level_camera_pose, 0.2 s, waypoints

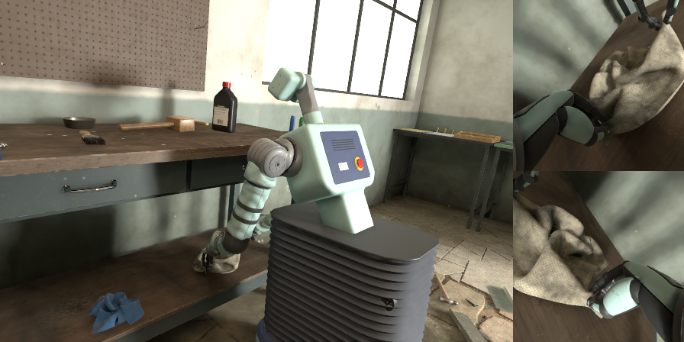R -16 787 1587, -5 100 2, -90 -5 43, 2, tips 13 33 103, 19 48 105, 4 48 104. L -144 786 1398, -3 100 4, 59 5 -81, 2, tips 13 -33 103, 18 -47 105, 4 -47 104. Base. Camera 1085, 2 23 97, 100 -9 0
R496697647495600502410495543002t500500500i500500500m500500500 L464696599497600504559505419002t500500500i500500500m500500500 B500500500

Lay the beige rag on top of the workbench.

R515674630490599501402490520000t501515494i499489496m500495498 L478674585497599510529510405000t502484493i499511496m500502499
